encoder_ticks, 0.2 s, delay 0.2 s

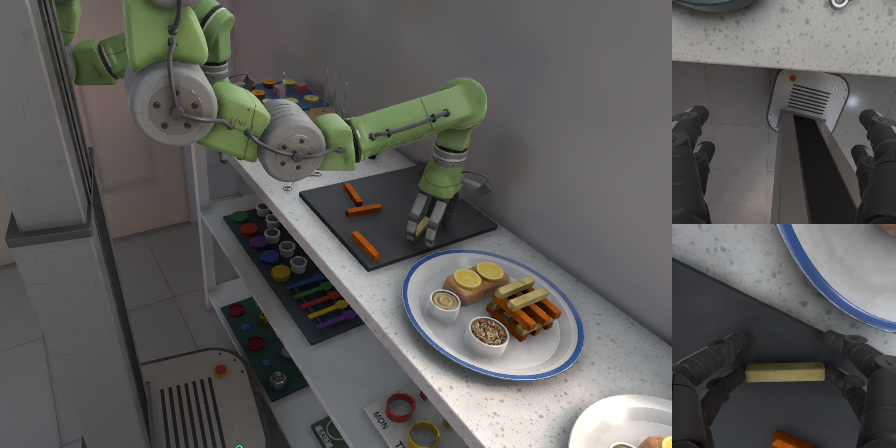R joints -2 -4 55 51 135 128 -81, 527 -182 31, 0 1 -100, -80 -60 0, 64, tips 19 -40 147, 18 40 146, -18 46 146, -18 -45 147. L joints -5 -58 28 141 123 144 -129, 184 188 70, 0 0 -100, 22 -98 0, 126, tips 18 74 147, 18 -74 147, -18 -74 147, -18 74 147. Torso joints 812. Base. Camera 30 -806 565, 35 74 -58, 93 -37 9
2028,2001,2673,2633,3580,3506,1132,64,19,-40,147,18,40,146,-18,46,146,-18,-45,147,1986,1390,2362,3654,3448,3684,584,126,18,74,147,18,-74,147,-18,-74,147,-18,74,147,812,0,0,2048

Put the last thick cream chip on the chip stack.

2028,1998,2683,2633,3574,3515,1125,58,19,-41,147,18,32,146,-18,36,146,-18,-35,147,1986,1390,2362,3654,3448,3684,584,126,18,74,147,18,-74,147,-18,-74,147,-18,74,147,812,0,0,2048
